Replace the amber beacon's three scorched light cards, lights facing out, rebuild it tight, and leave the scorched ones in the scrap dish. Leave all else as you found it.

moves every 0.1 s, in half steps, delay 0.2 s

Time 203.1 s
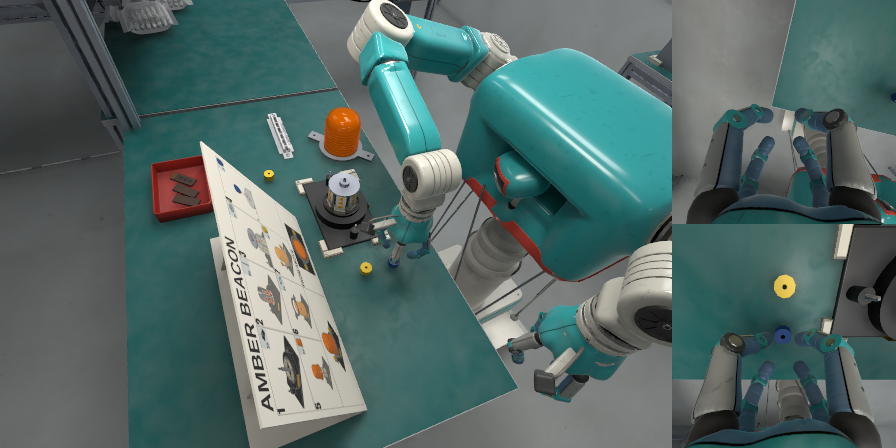C554 R547648344500600500543500590037t500475623i525500623m500525623r475500623e530578412 L582618283500600500402500519036t500525623i525500623m500475623r475500623e641583246

R500536498
R500528500
R500522502
R502510502
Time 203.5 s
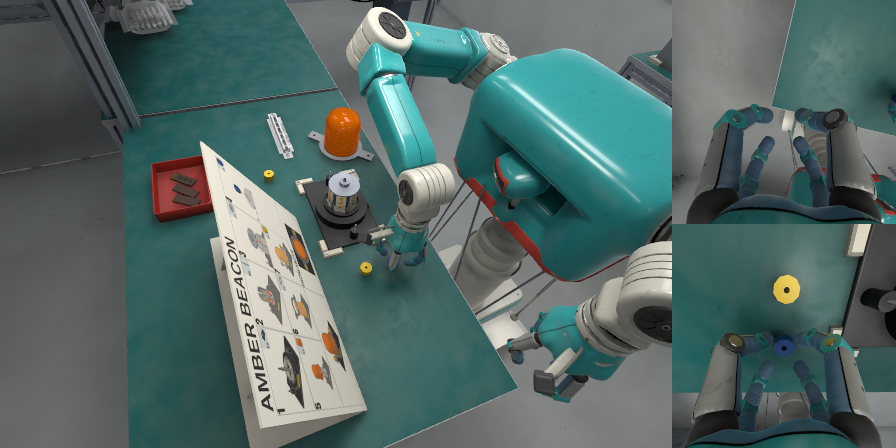C554 R547657343500600500543500590037t500475623i525500623m500525623r475500623e530581410 L582618283500600500402500519036t500525623i525500623m500475623r475500623e641583246

hold
R502496500
hold
Rt500505500i496500500m500496500r504500500
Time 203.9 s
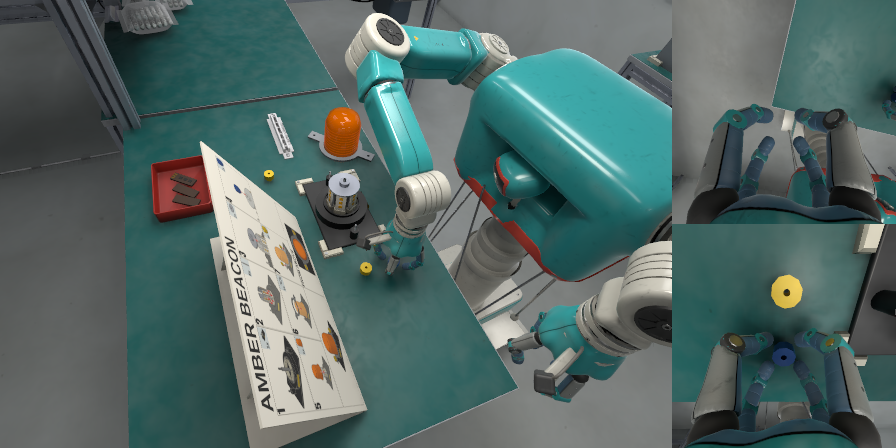C554 R547659343500600500543500590037t500475623i525500623m500525623r475500623e530582410 L582618283500600500402500519036t500525623i525500623m500475623r475500623e641583246

Ri495500500m500495500r509500500
Rt500505500i495500500m500495500r504500500
Rt500505500i495500500m500495500r505500500
Rt500504500i495500500m500495500r504500500
Rt500503498i495500498m500495498r505500498
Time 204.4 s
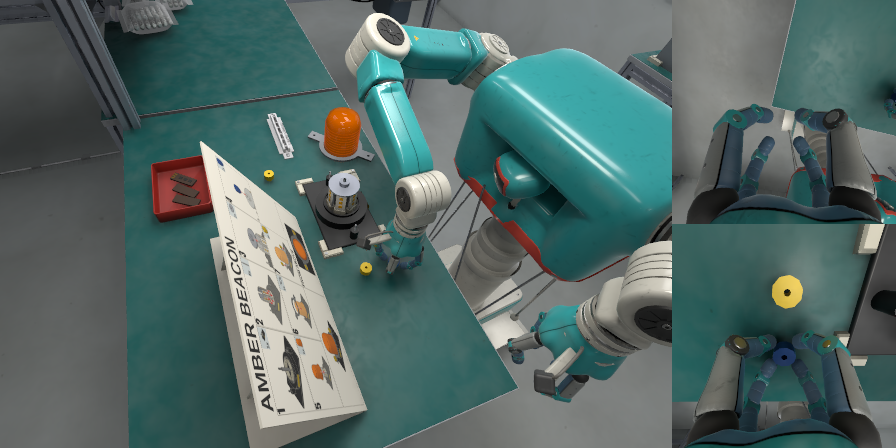C554 R547659343500600500543500590027t500480623i520500623m500521623r480500623e530582410 L582618283500600500402500519036t500525623i525500623m500475623r475500623e641583246

Rt500506497i490500496m500490496r510500496
Rt500509495i486500493m500486493r514500493
Ri487500494m500488494r513500494
R502488500500498500500i488500494
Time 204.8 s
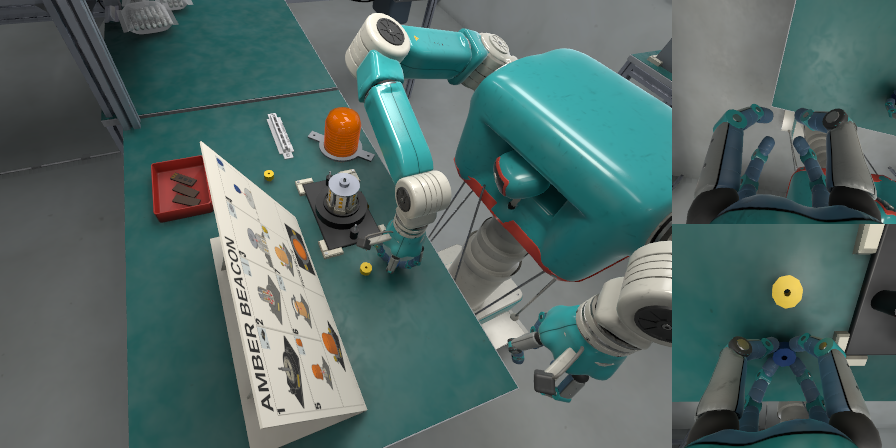C554 R547659343500600500543500590020t500484622i516500623m500517623r484500622e530582410 L582618283500600500402500519036t500525623i525500623m500475623r475500623e641583246

R500474502500496500500t500507497
R498458504500488500500
R496446508500476500500m500489495
R492422512500460500500
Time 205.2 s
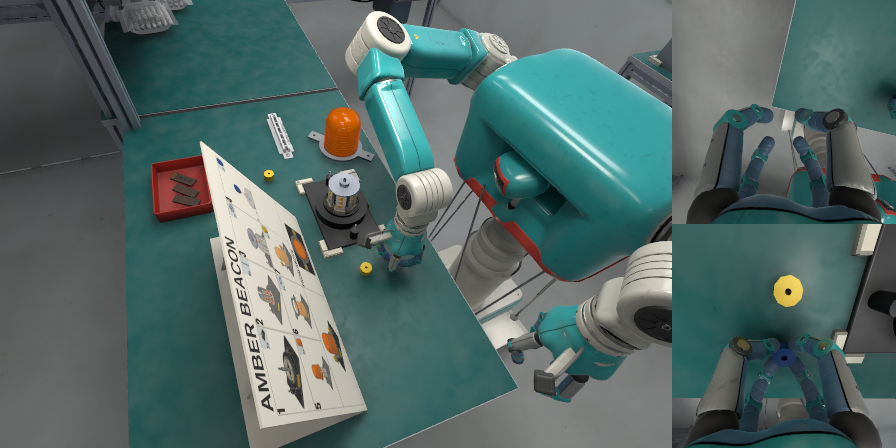C554 R547656343500600500541500591019t500484622i516500622m500516622r484500622e530580411 L582618283500600500402500519036t500525623i525500623m500475623r475500623e641583246

R489400516500442500500
R485390523500428500500
R483396527500420500500
R479420529502414500500
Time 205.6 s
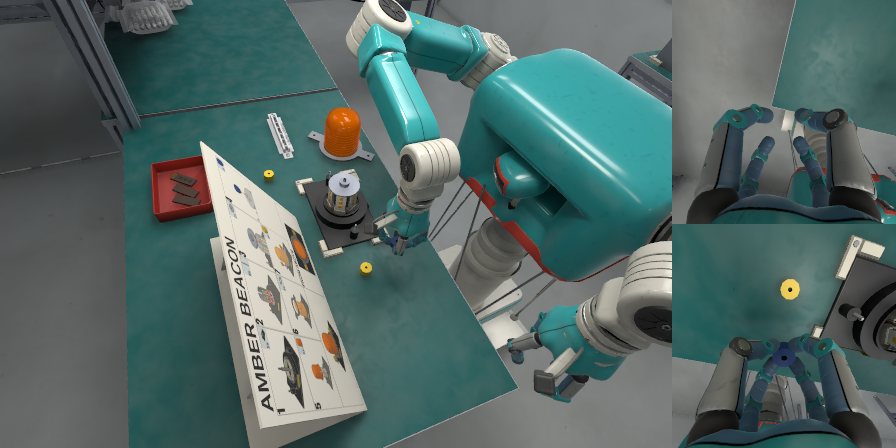C554 R544638346500600500507500600019t500484622i516500622m500516622r484500622e530573418 L582618283500600500402500519036t500525623i525500623m500475623r475500623e641583246

R477448531502412500500
R475474533502410500500e487506534
R475490535500410500500e485510537
R475498535500412500500
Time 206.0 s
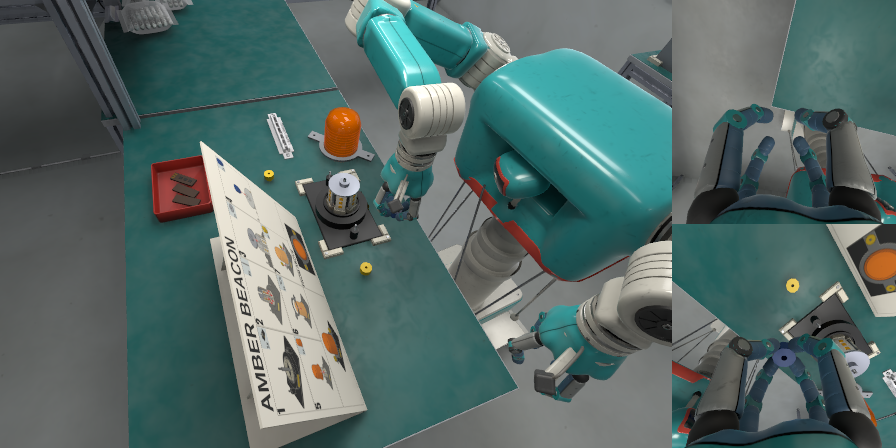C554 R540624352500600500447500585019t500484622i516500622m500516622r484500622e528571425 L582618283500600500402500519036t500525623i525500623m500475623r475500623e641584246

R473496535500410500500
R473498537502410500500
R473498535502412500500
R475498535502410500500
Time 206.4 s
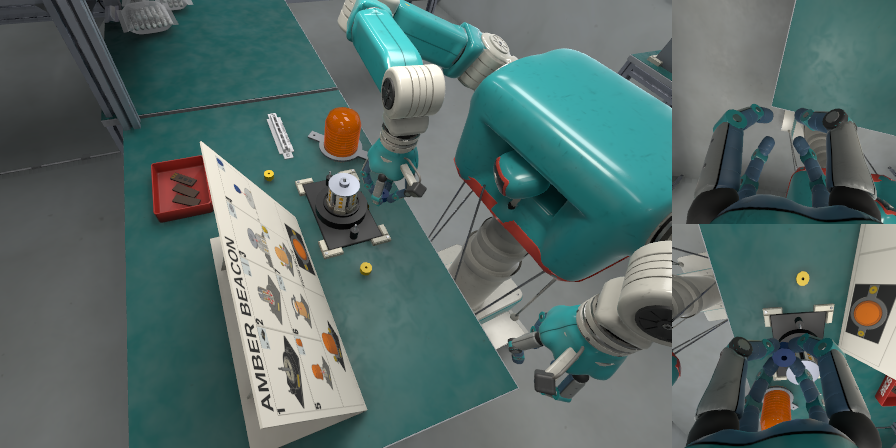C554 R534623360500600500406500534019t500484622i516500622m500516622r484500622e524575433 L582618283500600500402500519036t500525623i525500623m500475623r475500623e641583246

R475498535500410500500
R475498535500412498500e493510538
R475496535502412498500e495508534
R475496535502410500500
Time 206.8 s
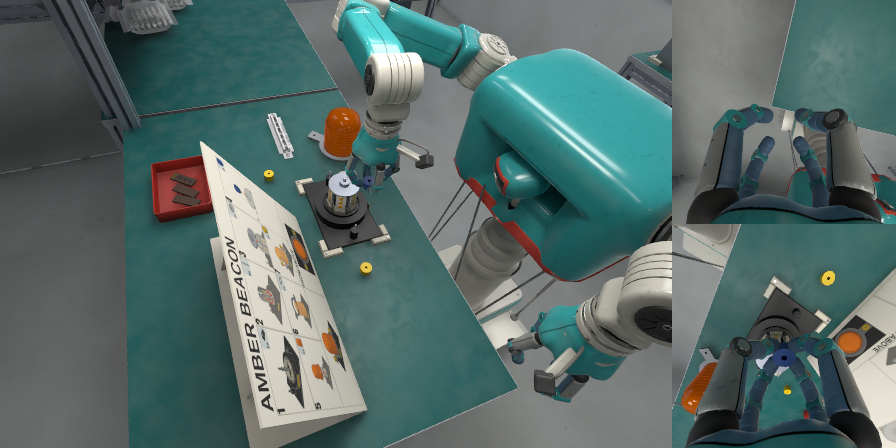C554 R528624367500600500405500469019t500484622i516500622m500516622r484500622e522579440 L582618283500600500402500519036t500525623i525500623m500475623r475500623e641583246

R475498535500410500500
R475498533500418500500
R479496529500426500500
R485496521500444500500
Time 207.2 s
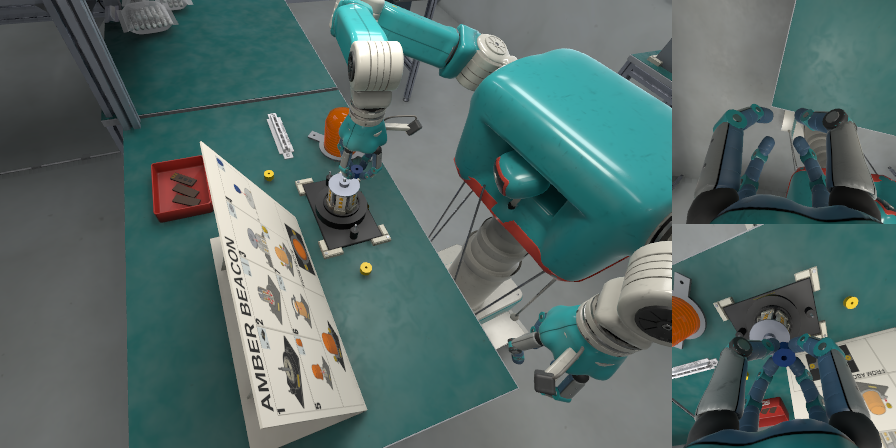C554 R522624375500600500443500418019t500484622i516500622m500516622r484500622e521583447 L582618283500600500402500519036t500525623i525500623m500475623r475500623e641583246

R490498514500462500500
R496498508502480502500i488499494r512499494
R500496504i488499494r512499494
R502496500500500500500i488499494r512499494
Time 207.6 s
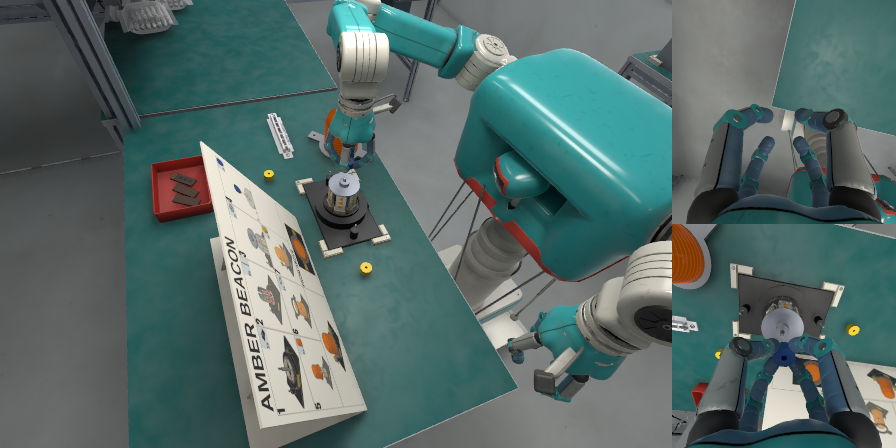C554 R519624379500600500477500403019t500484622i516500622m500516622r484500622e521584450 L582618283500600500402500519036t500525623i525500623m500475623r475500623e641583246

Ri488499494r512499494
Ri488498494r512498494
Ri488498494r512498494
Ri488498494r512498494
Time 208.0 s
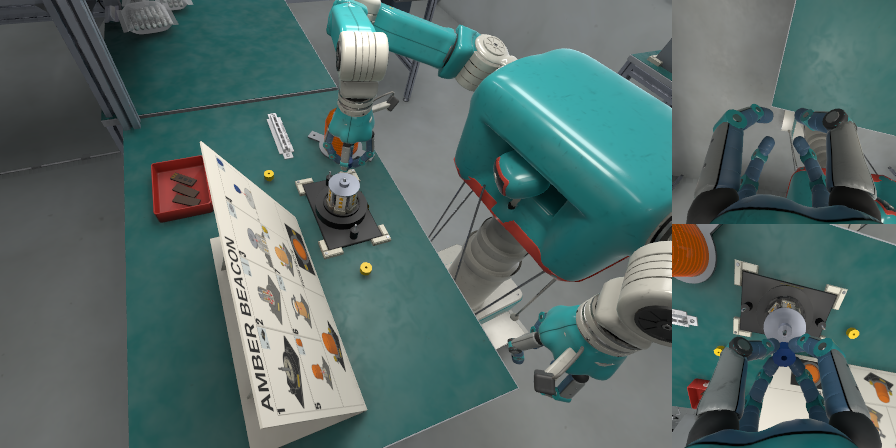C554 R519624379500600500478500403019t500484622i516500622m500516622r484500622e521584450 L582618283500600500402500519036t500525623i525500623m500475623r475500623e641583246

Ri488498494m500490495r512498494
Ri488498494r512498494
Ri488498494r512498494
R502500502i488498494r512498494
R502514500i488498494r512498494
R502528500i488498494r512498494
R502532502i488498494r512498494
R502524502i488498494r512498494
R502512500i488498494r512498494
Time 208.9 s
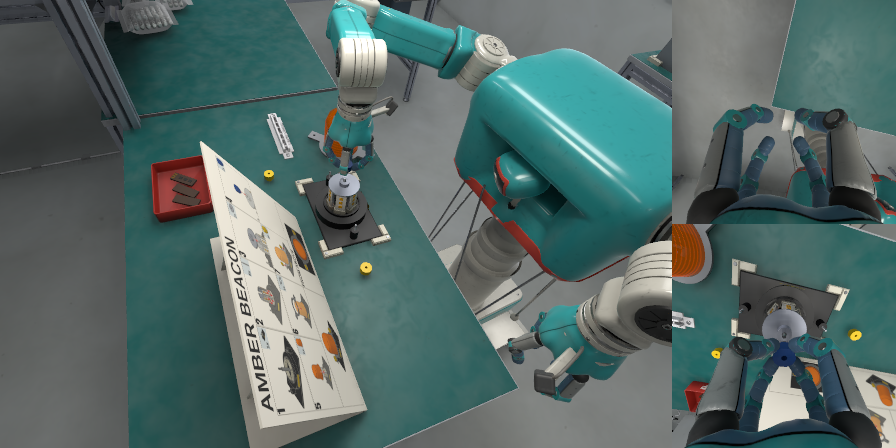C554 R519628379500600500478500403019t500484622i516500622m500516622r484500622e520587450 L582618283500600500402500519036t500525623i525500623m500475623r475500623e641583246

Ri488498494r512498494
Ri488498494m500490496r512498494
R502496502i488498494r512498494
Ri488498494r512498494
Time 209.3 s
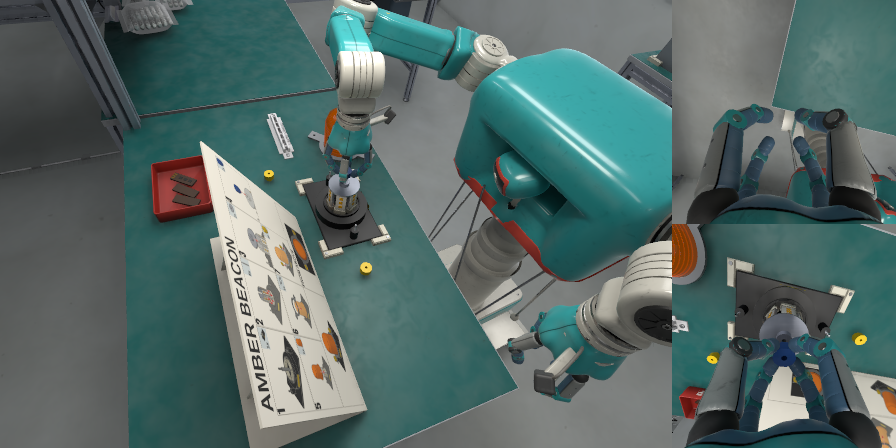C554 R519631379500600500478500403019t500484622i516500622m500516622r484500622e520588450 L582618283500600500402500519036t500525623i525500623m500475623r475500623e641583246

Ri488498494r512498494
R502500500i488498494r512498494
R502504500i488498494r512498494
R502506502i488498494r512498494
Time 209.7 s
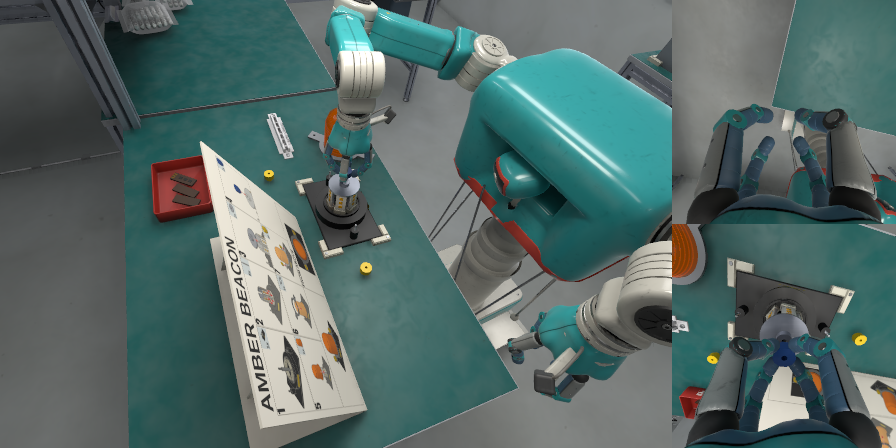C554 R519631379500600500478500403019t500484622i516500622m500516622r484500622e520588450 L582618283500600500402500519036t500525623i525500623m500475623r475500623e641583246

R500508502i488498494r512498494
R500508500i488498494r512498494
R502508500i488498494r512498494
R502496500i488498494r512498494
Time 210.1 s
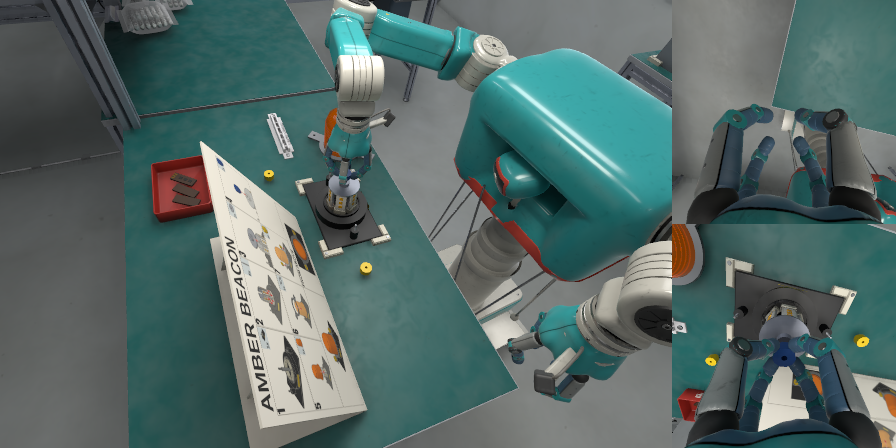C554 R519633379500600500478500403019t500484622i516500622m500516622r484500622e520589450 L582618283500600500402500519036t500525623i525500623m500475623r475500623e641583246

Ri488498494r512498494
Ri488498494r513498494
Ri488498494r512498494
Ri488498494r512498494
Ri488498494r513498494
Ri489498494r512498494
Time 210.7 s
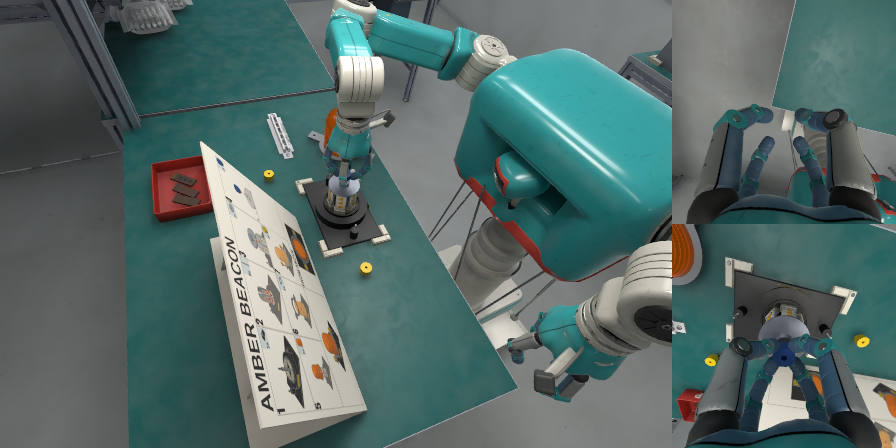C554 R519633379500600500478500403019t500484622i516500622m500516622r484500622e520589450 L582618283500600500402500519036t500525623i525500623m500475623r475500623e641583246

R502498500500504500500t500506497i489498495m500491496r512498494
R502498500500512500500i490498495m500492496r511498494
R502498500500520500500t500506498i490498496r511498495
R502498500500526500500i490498496m500493497r510498496
R502498500500542500500i491498495r510498495
R502498500498558500500t500506497i491498495r510498495
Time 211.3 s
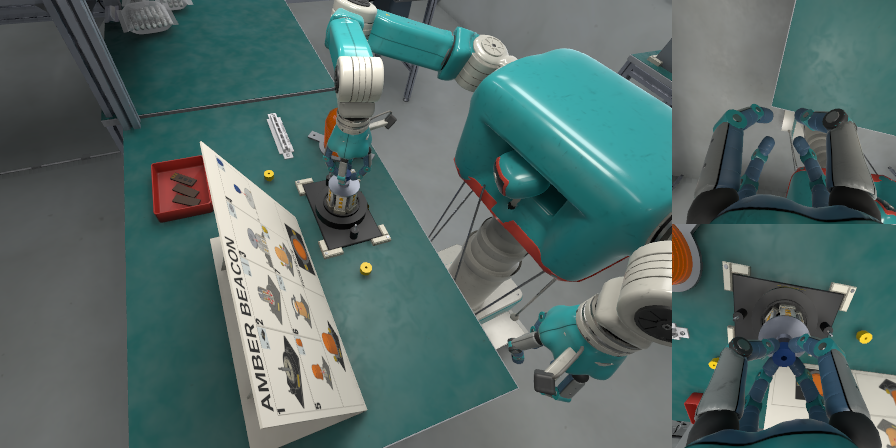C554 R519633379500600500468501405019t500484622i516500622m500516622r484500622e520589450 L582618283500600500402500519036t500525623i525500623m500475623r475500623e641583246

R502498500498580502500i491498495r510498495
R502498500500602502500i491498496r510498495
R502498500500612500500i491498496r510498495e504482500
R500498500500614500500i491498496r510498495
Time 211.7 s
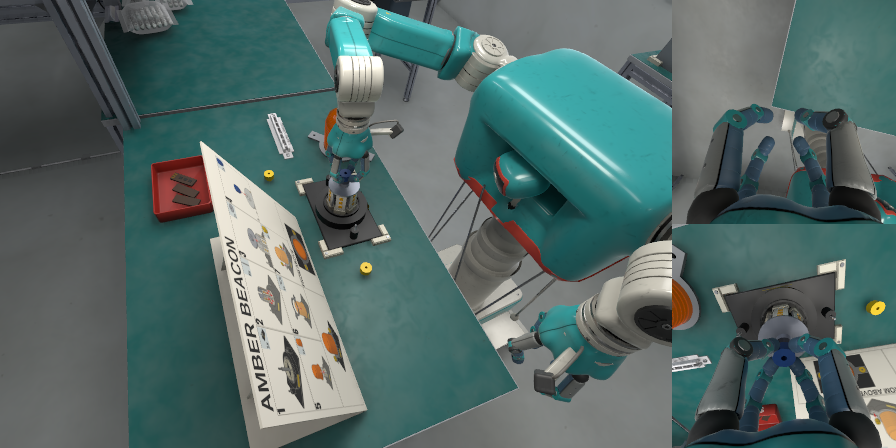C554 R519633379500600500426500433019t500484622i516500622m500516622r484500622e520588451 L582618283500600500402500519036t500525623i525500623m500475623r475500623e641583246

R500498500498614500500i491498496r510498495
R502498500498612500500i491497496r510498495
R502498500500614500500i491497496m500493497r510497495
R502498500500614500500i491497496r510497495
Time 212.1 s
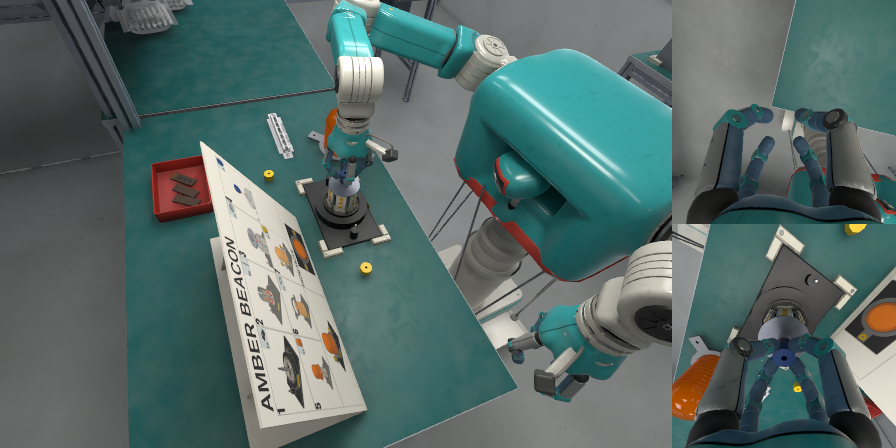C554 R519633379500600500400500510019t500484622i516500622m500516622r484500622e521585451 L582618283500600500402500519036t500525623i525500623m500475623r475500623e641584246

R502498500500614502500i491497496r510497495
R502498500500614502500i491497496r510498496e504484502
R502498500500612500500i491497496r510497496
R502498502498614500500i491497496r510498496
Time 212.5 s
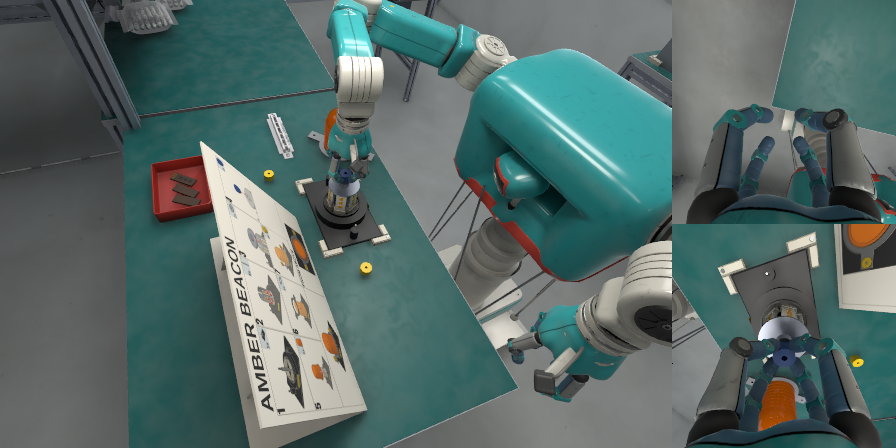C554 R519633379500600500441500581019t500485622i516500622m500517622r484500622e521582451 L582618283500600500402500519036t500525623i525500623m500475623r475500623e641583246

R502498502500614500500i491497496r510498496
R502498500500614502500i491497496r510497495e506482500
R502498500500614502500i490497496r510497495
R502498502500614500500i490497496r510497495
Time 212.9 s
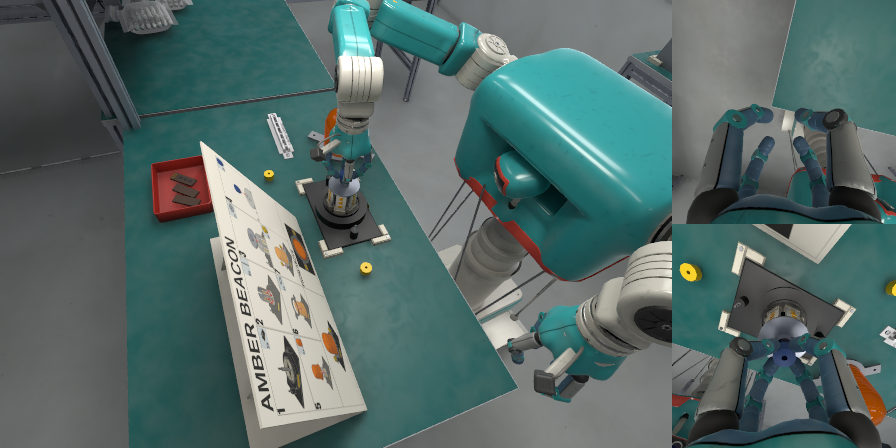C554 R519633379501600500520500598019t500484622i516500622m500517622r484500622e522579451 L582618283500600500402500519036t500525623i525500623m500475623r475500623e641583246

R502498502500614500500i490497495r509497495
R502498502500614500500i490497496r509497496
R502498500500614502500i490497496r510497496e506482500
R502498500500614502500i491497496r510497496
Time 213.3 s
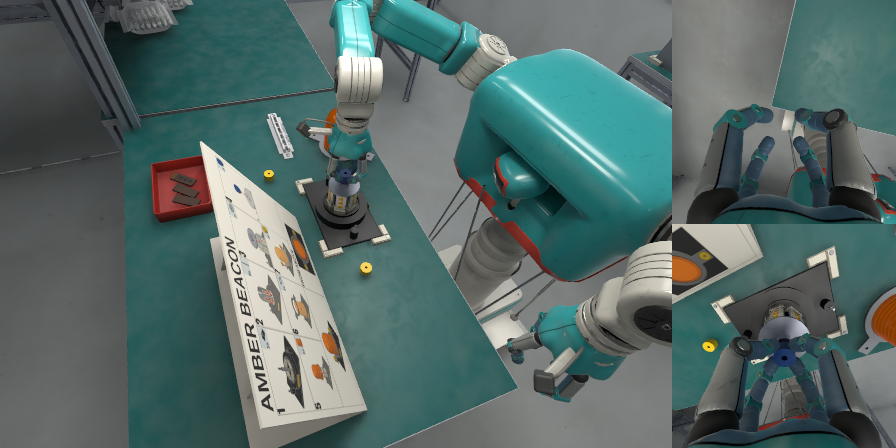C554 R519633379500600500587500550019t500484622i516500622m500517622r484500622e523576451 L582618283500600500402500519036t500525623i525500623m500475623r475500623e641584246

R504498500500614500500i491497495r510497495
R502498500498612500500i490497495m501493497r510497495e508482500
R502498500498614500500t500505498i490497496r509497496
R504498500500612500500t500506498i490497496r509497496
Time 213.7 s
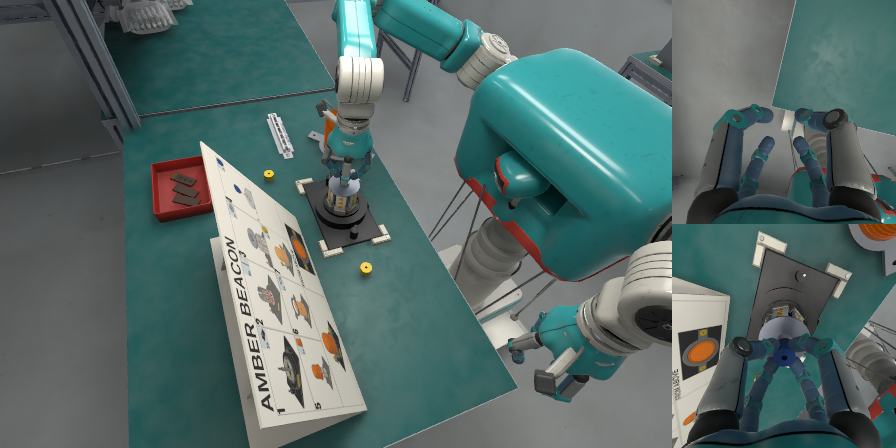C554 R519633379500600500595500469019t500484622i516500622m500516622r484500622e525572451 L582618283500600500402500519036t500525623i525500623m500475623r475500623e641583246

R502498500500596500500i490497496m501494498r509497496
R502498500500574500500i491497495r510497495
R502498500500544500500t500506497i491497495m501494497r510497495
Ri491497496m501493497r510497495
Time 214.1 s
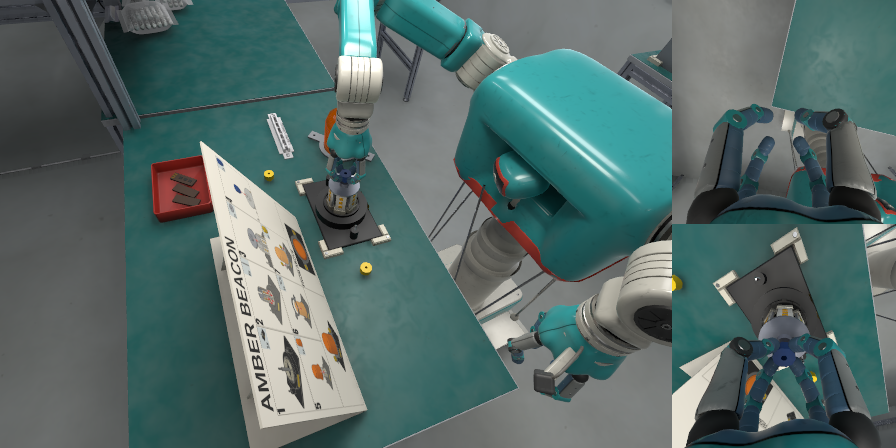C554 R519633379500600500548500412019t500484623i516500623m500517622r484500622e526569451 L582618283500600500402500519036t500525623i525500623m500475623r475500623e641584246

Ri491497496m501493497r510497495
Ri491497496m501494497r510497495
Rt500505498i492498497m501495498r508498497
R504498500500496500500t500502499i497499499m500498499r503499499
R504498500500488500500t500499500i501500500m500501500r499500500
